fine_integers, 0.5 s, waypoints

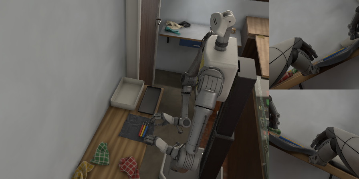R 368 55 18, 83 21 -52, 54 0 84, 29, tips 15 28 134, 25 73 135, 7 73 135, -11 74 131. L 366 227 18, 83 -20 -52, -53 0 -85, 27, tips 15 -29 134, 25 -73 136, 6 -73 135, -11 -75 131. Base. Camera 178 1222 1371, 21 -72 -66, -96 -29 1
36764,5550,1779,15603,17529,10827,2919,1484,2782,13398,2502,7307,13535,664,7335,13521,-1126,7373,13108,36647,22700,1784,-15583,17457,-10848,2748,1501,-2918,13447,2458,-7265,13551,636,-7308,13521,-1096,-7478,13100,0,0,0

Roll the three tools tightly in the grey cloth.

36509,5485,1370,15607,17533,10833,1428,1611,3351,13402,2504,6332,13541,662,6352,13526,-1124,6594,13109,36145,22740,1413,-15590,17456,-10845,995,1666,-3814,13448,2460,-6286,13557,634,-6330,13526,-1092,-6690,13100,-1,1,3
